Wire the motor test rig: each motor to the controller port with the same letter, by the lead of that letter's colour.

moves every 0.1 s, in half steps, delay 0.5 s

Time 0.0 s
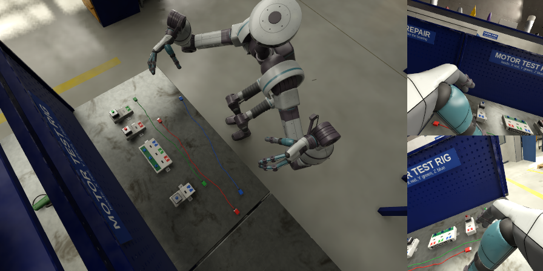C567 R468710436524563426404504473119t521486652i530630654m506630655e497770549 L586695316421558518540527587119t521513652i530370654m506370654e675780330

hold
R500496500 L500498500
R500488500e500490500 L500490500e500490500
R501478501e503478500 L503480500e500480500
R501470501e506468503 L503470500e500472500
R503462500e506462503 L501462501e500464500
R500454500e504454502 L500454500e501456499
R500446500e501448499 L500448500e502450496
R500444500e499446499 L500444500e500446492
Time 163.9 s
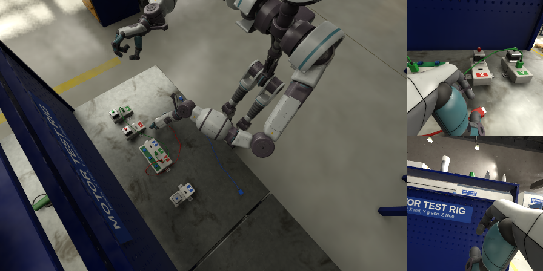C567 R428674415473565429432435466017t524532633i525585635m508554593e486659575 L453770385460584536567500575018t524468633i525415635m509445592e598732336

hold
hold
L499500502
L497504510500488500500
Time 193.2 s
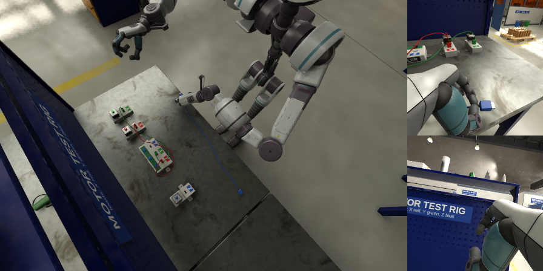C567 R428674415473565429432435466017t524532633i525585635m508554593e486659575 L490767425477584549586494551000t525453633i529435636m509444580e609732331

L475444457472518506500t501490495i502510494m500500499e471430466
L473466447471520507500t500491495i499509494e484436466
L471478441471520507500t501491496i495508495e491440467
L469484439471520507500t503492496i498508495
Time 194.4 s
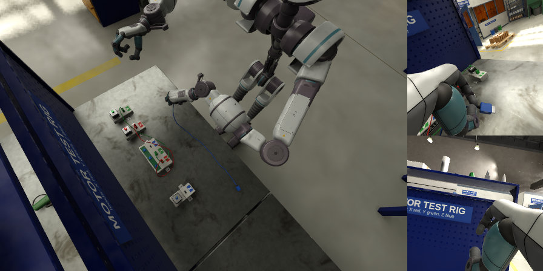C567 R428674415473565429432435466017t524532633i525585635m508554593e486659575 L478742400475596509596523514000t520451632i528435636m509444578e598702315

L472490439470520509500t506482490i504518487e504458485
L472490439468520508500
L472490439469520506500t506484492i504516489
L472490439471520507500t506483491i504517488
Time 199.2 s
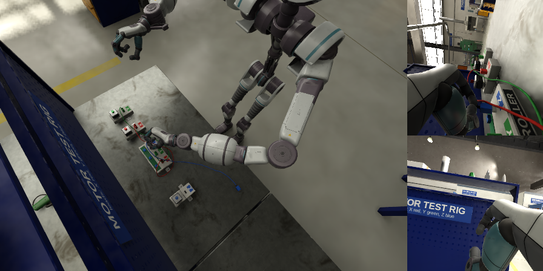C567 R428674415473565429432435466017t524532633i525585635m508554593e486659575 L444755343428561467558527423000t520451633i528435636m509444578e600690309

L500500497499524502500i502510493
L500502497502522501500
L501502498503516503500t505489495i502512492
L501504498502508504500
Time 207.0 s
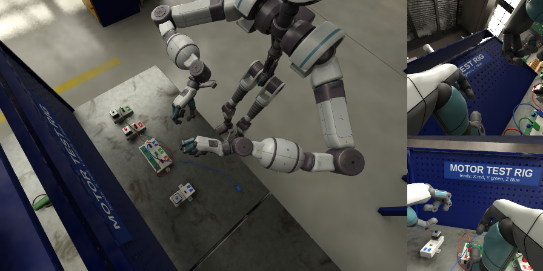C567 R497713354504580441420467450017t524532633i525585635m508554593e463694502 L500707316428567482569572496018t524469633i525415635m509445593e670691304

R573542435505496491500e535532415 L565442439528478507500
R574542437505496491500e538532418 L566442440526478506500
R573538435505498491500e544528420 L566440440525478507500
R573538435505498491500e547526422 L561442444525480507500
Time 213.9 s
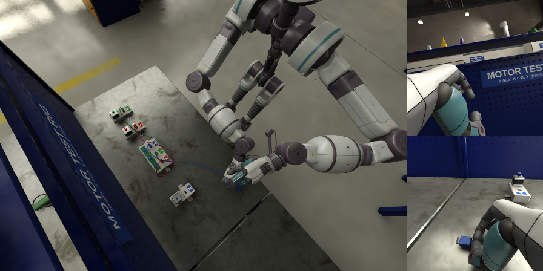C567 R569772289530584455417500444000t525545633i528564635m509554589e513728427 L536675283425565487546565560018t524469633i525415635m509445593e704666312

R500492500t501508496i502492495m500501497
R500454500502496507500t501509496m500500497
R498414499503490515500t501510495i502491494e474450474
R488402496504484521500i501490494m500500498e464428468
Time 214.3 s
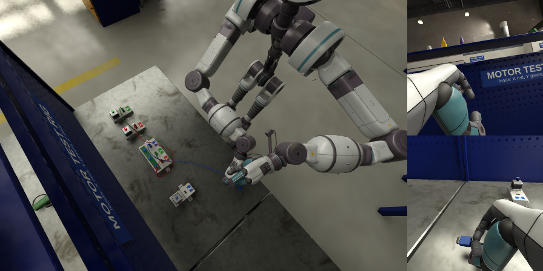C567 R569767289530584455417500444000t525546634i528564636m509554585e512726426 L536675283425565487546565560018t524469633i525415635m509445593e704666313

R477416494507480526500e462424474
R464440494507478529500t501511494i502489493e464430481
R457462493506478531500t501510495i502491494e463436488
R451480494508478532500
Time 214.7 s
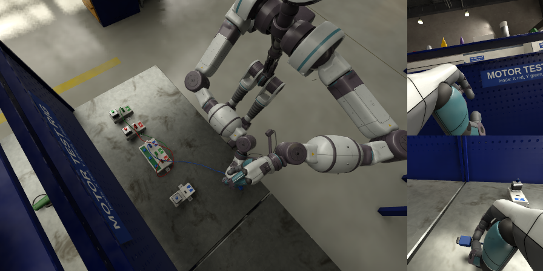C567 R569761289528585456418498443000t525546634i529564636m509555581e509721423 L536675283425565487546565560018t524469633i525415635m509445593e704666313

R451482494508478532500t501509496i500492495
R450486495507478529500t502511495i502490494
R450488495507478529500t502512494i500489493e470446502
R450488495506476531500t502511495i498492495e472444500
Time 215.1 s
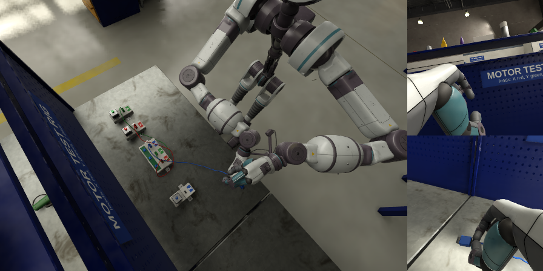C567 R565746289518591462427486433000t525546634i529564636m509555579e503709419 L536674283425564487546565560018t524468633i525415635m509445593e704666313

R453488495506476531500t502509496i501493496m500500501e475446503
R450490495506478531500t502510495i501493495m500500502
R448488494506478531500t502507497i501496497m500501498
R450490495508478532500t502503498i501499499m500501497
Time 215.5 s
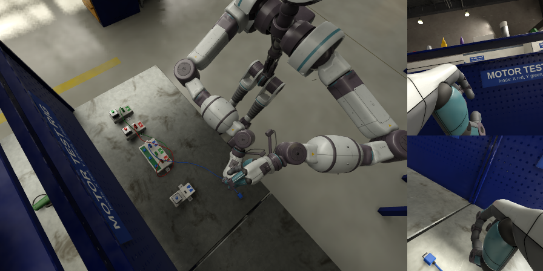C567 R554742288502595469444475421000t524549633i532562635m509555579e497698419 L536675283425565487546565560018t524469633i525415635m509445593e704666312

R451490497508478532500t501500499i500501500
R451488497507478529500t501499499i500501500m500500501e481448505
R451490497507478529500m500499504e482448506
R450488495506478531500m500499505e485452506
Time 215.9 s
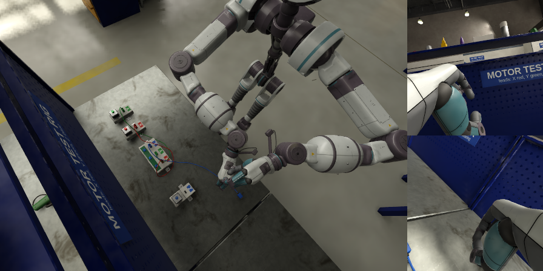C567 R541739287482594472468468411000t523549633i528563634m509555581e490684419 L536675283425565487546565560018t524469633i525415635m509445593e704666313

R451490497506478531500m500499505e487456507
R450492498507478529500t501507497i501494497m500499504
R448492497509478530500t503514493i503488492m500500501
R448496494506478531500t503515492i503487491m500500497
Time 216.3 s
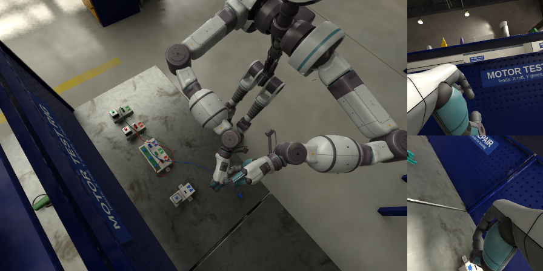C567 R531737286467590473488468406000t523548632i528565635m509556578e487676420 L536675283425565487546565560018t524469633i525415635m509445593e704666313

R449504493506478531500t502509495i502492495
R448520491506478531500t502504498i502496498m500500496e498476499
R449534484507478529500t501500500i501500500m500500497
R454554478507480526500t500497501i499503501m500500497
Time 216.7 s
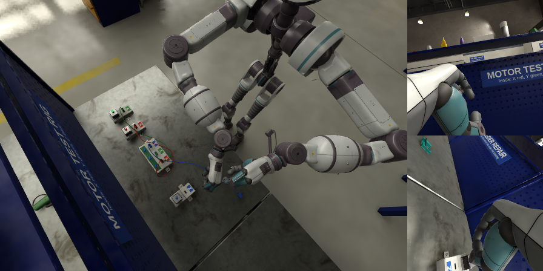C567 R520735285451582471511472405000t524548632i528564634m509555584e484667421 L536675283425565487546565560018t524469633i525415635m509445593e704666313

R462570474505484522500t500497501i499503501m500501500
R472566477503488515500m500500503
R480546484501492511500t501506497i501494496m500500505e514526486
R489522491501496506500t502513493i502487492
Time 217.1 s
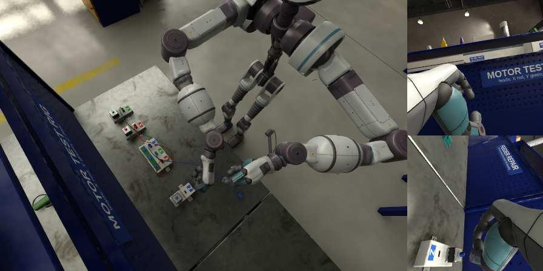C567 R508736283438571465531482407000t524550631i530563634m509555581e483660422 L536675283425565487546565560018t524469633i525415635m509445593e704666313

R498508499t503516491i503485490m500501500
Rt502511494i502489494m500500496
R502500501500500500500t501506497i502495497
R506496502t501503498i502498498m500500498
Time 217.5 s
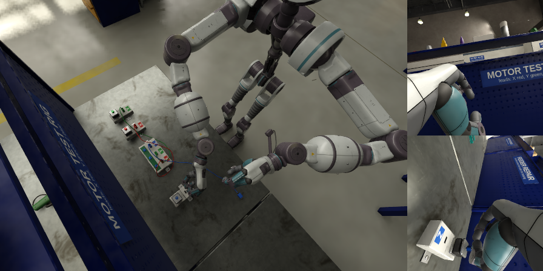C567 R499748278432562460545492411000t524547632i529566635m509555580e486666419 L536675283425565487546565560018t524469633i525415635m509445593e704666312

R530474517t501497500i501504500m500500502
R559450532t500486503i498516502m500500507
R575440540499504494500t499479504i496523503m500501509e488458508
R577448539497510487500t500482503m500500508e493466505
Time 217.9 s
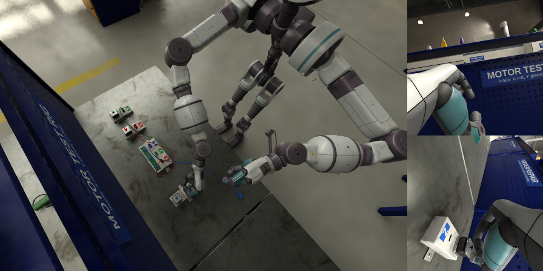C567 R498751277431560459547494412000t524550630i528563633m509556581e487667418 L536675283425565487546565560018t524469633i525415635m509445593e704666313

R568464527496514479500t500491500i498509500m500500507
R556482514497518472500t500499499m500499505
R545498505497522469500t500501499i499499499
R538502500494522469500
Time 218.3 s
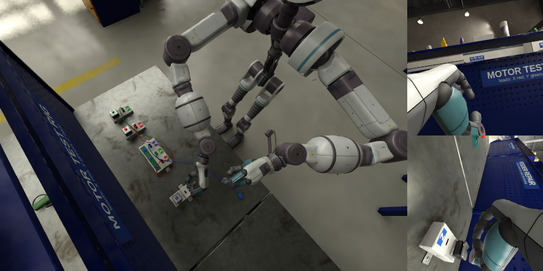C567 R504745280431560459547493412000t524545631i530569634m509555582e485664419 L536675283425565487546565560018t524468633i525415635m509445593e704666312

R534504499494522469500t501501500
R531504499495520471500e508532496
R531504499495520471500i500499500e508532496
R531506499494520469500t500501500e508536499
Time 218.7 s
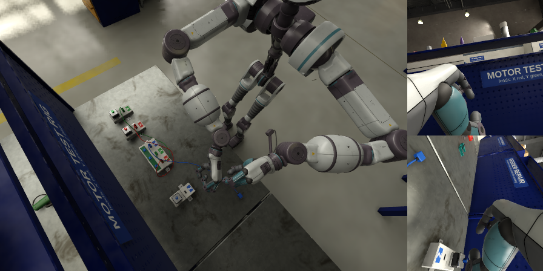C567 R519738287437568463537485408022t523529633i526587635m509555592e484661420 L536675283425565487546565560018t524469633i525415635m509445593e704666313

R530512501494522469500t500501500i500499500
R527506499493522471500
R528508500495520471500
R530508501495520471500
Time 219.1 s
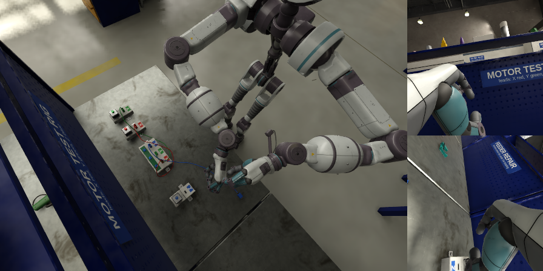C567 R527739287449580470517475405020t524530633i525586635m509554593e486669420 L536675283425565487546565560018t524469633i525415635m509445593e704666312

R530506501493520471500
R530510501493520471500e512540502
R530508501494522469500
R531508500494522469500
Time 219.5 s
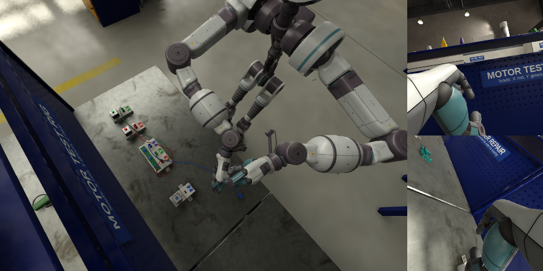C567 R535741287466590474493469405018t524531633i525585635m509554593e488680420 L536675283425565487546565560018t524469633i525415635m509445593e704666312

R531510500495520471500
R530510501495520471500
R529508503494520469500
R530510501494520469500e518542507
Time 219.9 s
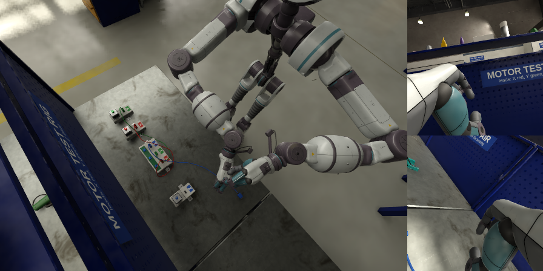C567 R541742288481594473475469408018t524531633i525585635m509554593e490686420 L536675283425565487546565560018t524469633i525415635m509445593e704666312

R530510501494522469500e519540505
R530510501494522472500
R532514502494520472500
R533516501494520469500
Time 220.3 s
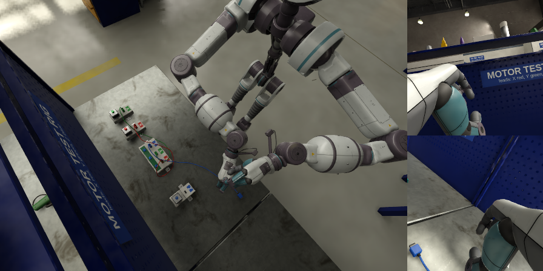C567 R548744287498596472454474415018t524531633i525585635m509554593e494696421 L536675283425565487546565560018t524468633i525415635m509445593e704666313

R534526499494520469500
R534538496494520472500
R533558488496516479500e536542500
R529576483497508487500e523510488
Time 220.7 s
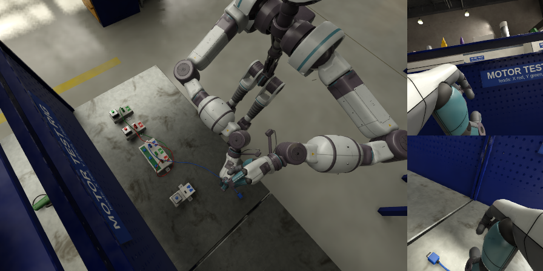C567 R555746288515593466436483425018t524531633i525585635m509554593e498705422 L536675283425565487546565560018t524469633i525415635m509445593e704666313

R521572481498504496500e517500485
R511556486e518508491
R507534495500500500500
hold
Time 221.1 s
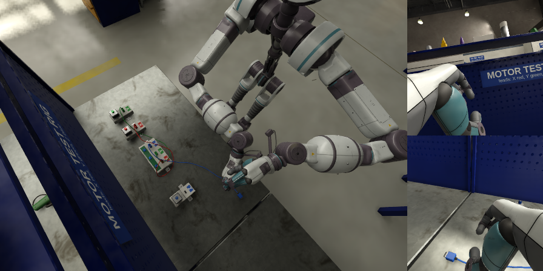C567 R563751287530586459424496435018t524531633i525585635m509554593e505717424 L536675283425565487546565560018t524469633i525415635m509445593e704666313

hold
hold
R506510492500498500500
R511520483500496500500
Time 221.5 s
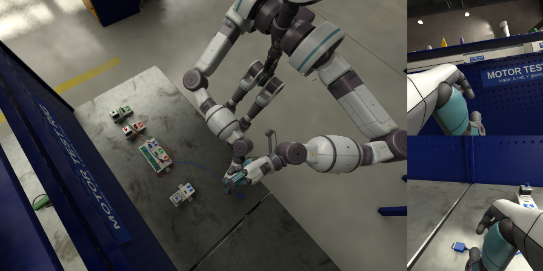C567 R568767283533584457421500439018t524531633i525585635m509554593e510720422 L536675283425565487546565560018t524469633i525415635m509445593e704666312

R516524480501496498500
R514522483
R508520491500498500500
R503520497e506502499
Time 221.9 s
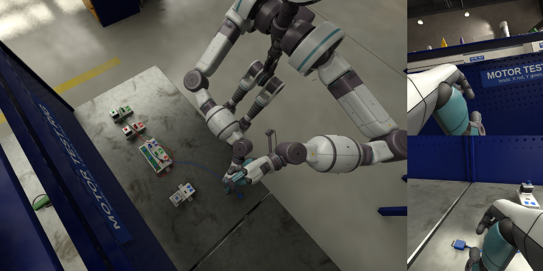C567 R568767283533584457421500439018t524531633i525585635m509554593e510720422 L536675283425565487546565560018t524469633i525415635m509445593e704666313

R500520500e503502500
R500518500
R500514500
hold
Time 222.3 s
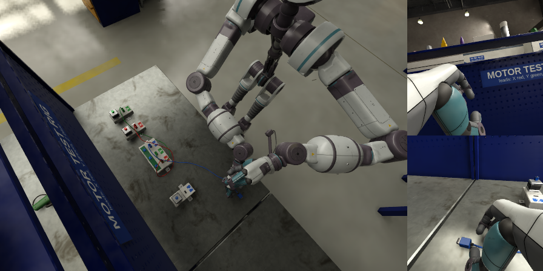C567 R571771280535584458422501437018t524531633i525585635m509554593e514722419 L536675283425565487546565560018t524469633i525415635m509445593e704666312

Rt500503500i501497500m500500498
Rt500506499i501494499m500499496
Rt500509498i501492498
Rt500513496i501488495m500500496
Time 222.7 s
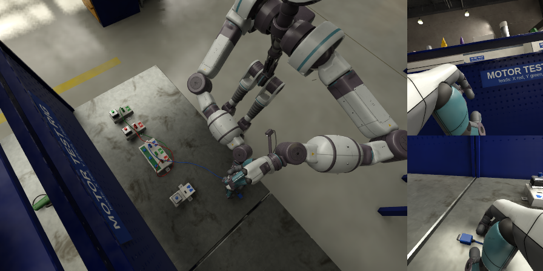C567 R571775279535584458423500436018t524531633i525585635m509554593e515722419 L536675283425565487546565560018t524469633i525415635m509445593e704666312

Rt500512496i502489496m500500496
Rt500509497i501492497m500500496
Rt500507499i501495499m500500496
Rt500506500i500495500m500500496
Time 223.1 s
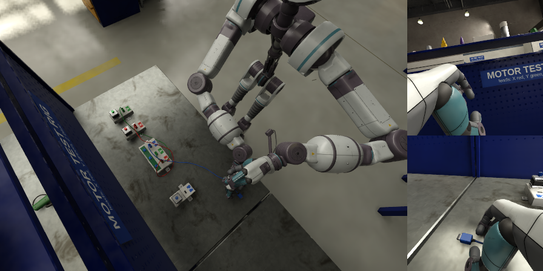C567 R571775279535584458423500436014t525533632i526582634m509554591e516722419 L536675283425565487546565560018t524469633i525415635m509445593e704666313

Rt500503501i500496501m500500496
R500498500t500501501i500498501m500500496
R500496500t500502501i500497501
R500490500m500501498
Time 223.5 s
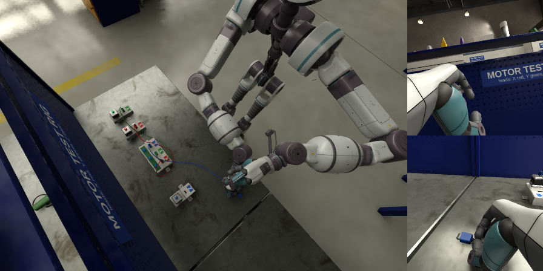C567 R571776279535584458423500436000t526547628i528569630m509554586e516723419 L536675283425565487546565560018t524469633i525415635m509445593e704666312

R500486500t500503500i501496500m500502499
R500480500t500504499i501496498m500502499
R500476500i501495498
R501470498t500505499e491484495
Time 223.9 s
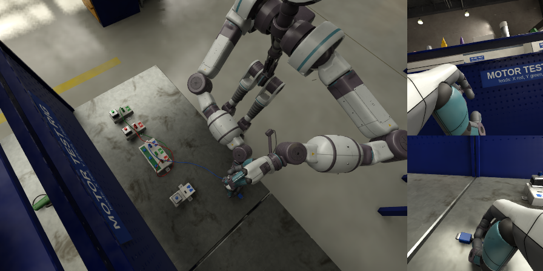C567 R571776279535584458423500436000t525549630i528569633m509554581e516723419 L536675283425565487546565560018t524469633i525415635m509445593e704666312

R501468498t500505498e489484494
R500478500e493490497
R500494500i501494497e497498500
Re500498500
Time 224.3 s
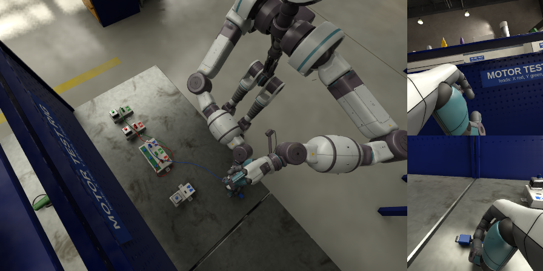C567 R571773279535584458423500436000t525549632i528568634m509556579e515722419 L536675283425565487546565560018t524469633i525415635m509445593e704666312

hold
hold
R502454501499496507500
R498410499500490516500e475446480
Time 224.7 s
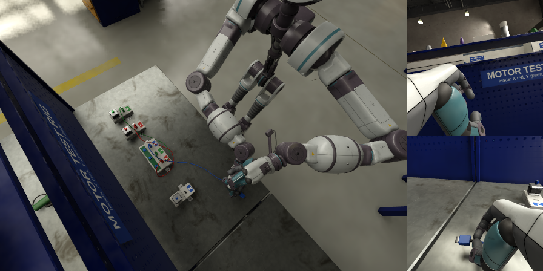C567 R571767279535584458423500436000t524549632i528568635m509556579e513719418 L536675283425565487546565560018t524469633i525415635m509445593e704666312

R488396498501486524500t501506497i501493497e466424475
R476416501503484528500t501508496i501492496e465426480
R465442502503482531500t501506498i501494497e463436488
R454460499504480534500e464440494
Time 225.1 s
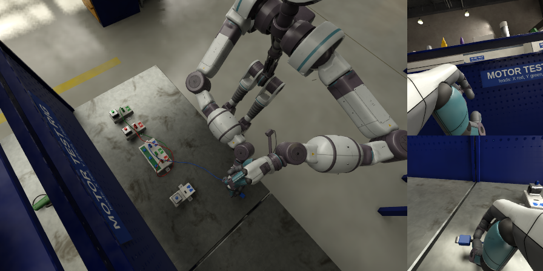C567 R571767279535584458423500436000t524549632i528568635m509556579e513719418 L536675283425565487546565560018t524469633i525415635m509445593e704666312

R450476501504480534500e466446501
R449482503502480532500i501494496e466450504
R449486505502480532500e468452508
R449488505504480534500e470454509
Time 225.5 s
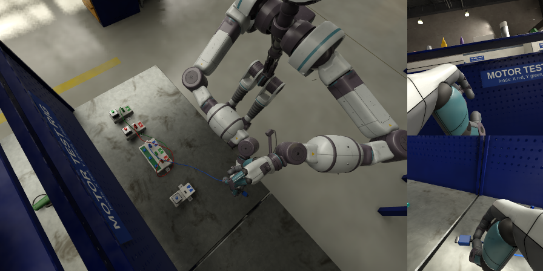C567 R569749279524589461430489430000t525550632i528567635m509556579e507706414 L536675283425565487546565560018t524469633i525415635m509445593e704666313

R449486503502480532500e471452507
R451490504502480532500e472454509
R448488504502480532500e474454510
R448486504502480532500
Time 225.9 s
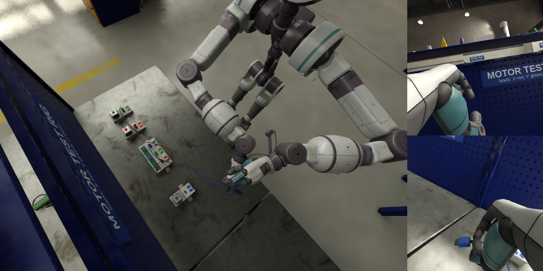C567 R558742280507594465445475420000t524550632i527567636m509556579e500694414 L536675283425565487546565560018t524468633i525415635m509445593e704666312

R451490507502480532500
R451490507504480534500
R448488504504482534500
R449490503502480532500e480454512
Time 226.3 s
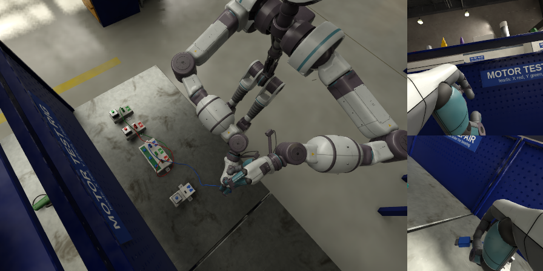C567 R546740281488594467465465413000t524550632i527567636m509556579e494685416 L536675283425565487546565560018t524469633i525415635m509445593e704666312

R449492505502480532500
R448490507502480532500
R448490507503482531500
R447490506502482532500
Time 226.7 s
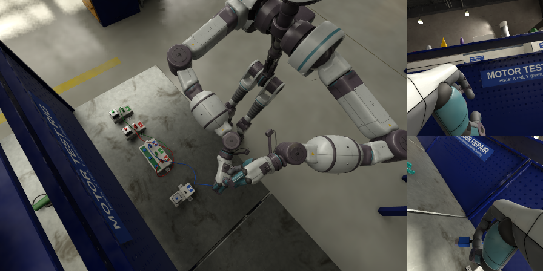C567 R535737282470589465488460409000t524550632i527567636m509556579e488676418 L536675283425565487546565560018t524469633i525415635m509445593e704666313

R449496503502480532500e487464513
R450504501504480534500t501507497i502493496e490468510
R447518496504480534500t500506497e492486507
R446538490503482531500i501493496e497508503
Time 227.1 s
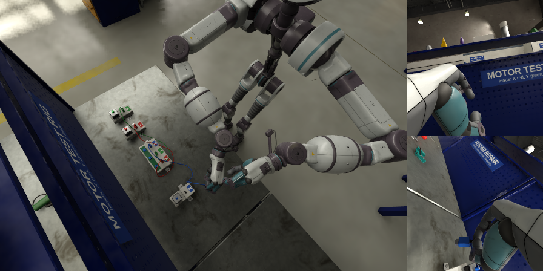C567 R522735283453578460514462409000t524550632i527567636m509556579e483665422 L536675283425565487546565560018t524469633i525415635m509445593e704666313

R453556482501484527500t501507496i501492495e507530495
R460566476501486524500t500506497i501493496e513544490
R471566479502490517500e514548489
R483550483501492511500t500507496i501492495e512538492
